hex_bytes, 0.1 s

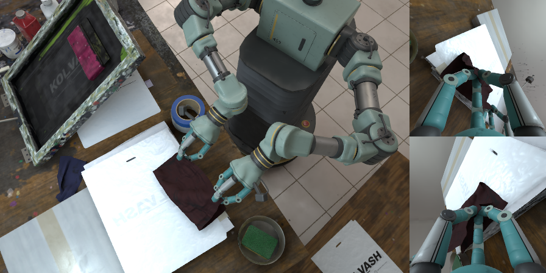R -69 912 337, -64 54 -55, 41 84 35, 0, tips 0 -8 145, 5 5 145, -6 5 146. L 35 852 197, -68 57 -47, -47 -82 -32, 0, tips 0 8 145, 5 -5 146, -5 -5 146. Camera 1029, 0 91 40, 100 0 0

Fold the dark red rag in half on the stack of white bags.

83275D8387FC7E87F4FFF80080080080080080080080080081883885F7EE80B7FBFFF800800800800800800800800800
